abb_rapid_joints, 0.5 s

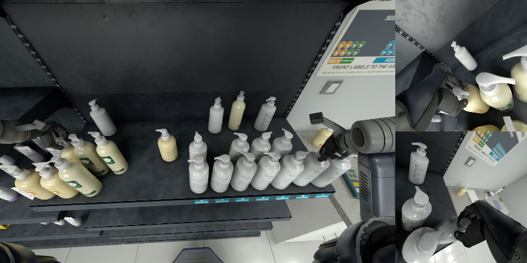R joints 79 51 -48 122 28 -115 39, 376 -437 184, 2 -1 -100, 68 -73 2, 25, tips 14 28 124, 20 68 126, 3 67 126, -12 60 121, -27 62 109. L joints 89 87 -84 92 81 -58 11, 484 477 164, 2 -1 -100, -99 -12 -2, 23, tips 14 -29 123, 19 -69 126, 3 -66 126, -13 -61 122, -28 -63 109. Torso joints 832. Base. Camera 115 -3 594, 69 -4 -72, -5 -100 0
T_ROB_R: MoveAbsJ [78.8,50.5,-48.4,122.4,28.0,-115.3,39.0], vmax, fine, tool0;
T_ROB_R: g_MoveTo 24.6;
T_ROB_R: Set_thumb [14.1,27.8,123.9];
T_ROB_R: Set_index [20.5,68.2,126.0];
T_ROB_R: Set_middle [3.4,66.7,125.8];
T_ROB_R: Set_ring [-12.2,60.1,121.2];
T_ROB_R: Set_little [-27.4,61.9,108.9];
T_ROB_L: MoveAbsJ [89.4,87.3,-83.8,91.9,81.3,-58.3,10.9], vmax, fine, tool0;
T_ROB_L: g_MoveTo 22.8;
T_ROB_L: Set_thumb [13.8,-29.3,123.4];
T_ROB_L: Set_index [19.3,-68.6,125.6];
T_ROB_L: Set_middle [3.2,-65.5,125.5];
T_ROB_L: Set_ring [-12.7,-60.8,121.5];
T_ROB_L: Set_little [-27.7,-62.7,109.3];
Set_torso [832.2];
Set_base [0.0,0.0,0.0];

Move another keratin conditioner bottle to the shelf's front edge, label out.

T_ROB_R: MoveAbsJ [80.0,51.8,-50.2,122.8,28.8,-115.4,41.6], vmax, fine, tool0;
T_ROB_R: g_MoveTo 9.1;
T_ROB_R: Set_thumb [17.8,62.9,108.9];
T_ROB_R: Set_index [20.5,42.2,116.0];
T_ROB_R: Set_middle [4.4,53.5,119.9];
T_ROB_R: Set_little [-27.3,61.9,108.9];
T_ROB_L: MoveAbsJ [92.9,87.3,-84.0,95.0,79.8,-58.5,13.4], vmax, fine, tool0;
T_ROB_L: g_MoveTo 8.0;
T_ROB_L: Set_thumb [16.7,-65.2,106.5];
T_ROB_L: Set_index [20.0,-42.0,116.1];
T_ROB_L: Set_middle [4.0,-51.5,119.9];
T_ROB_L: Set_ring [-12.7,-61.4,121.6];
T_ROB_L: Set_little [-27.7,-63.5,109.4];
